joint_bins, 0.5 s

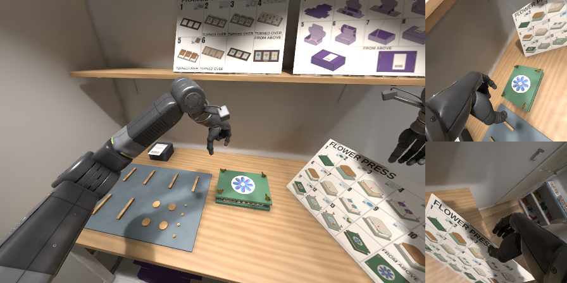R joints 90 68 -54 75 54 -111 58, 457 -581 305, -8 19 -98, 39 -90 -21, 31, tips 14 24 124, 21 70 125, 4 70 125, -12 71 122, -28 73 109. L joints 87 15 -55 87 68 -89 20, 518 -25 308, 0 0 -100, -71 70 0, 40, tips 15 -9 124, 15 -84 125, 6 -44 74, -10 -40 66, -21 -39 60. Torso joints 295. Base. Head 0 30. Camera 103 -3 589, 85 0 -53, 0 -100 0

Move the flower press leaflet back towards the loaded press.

126 129 128 127 128 129 131 84 128 128 128 128 128 128 128 128 128 128 128 128 128 128 128 128 128 128 128 128 128 128 106 128 128 128 128 128 128 128 128 128 128 128 128 128 128 128 128 128 128 128 128 128
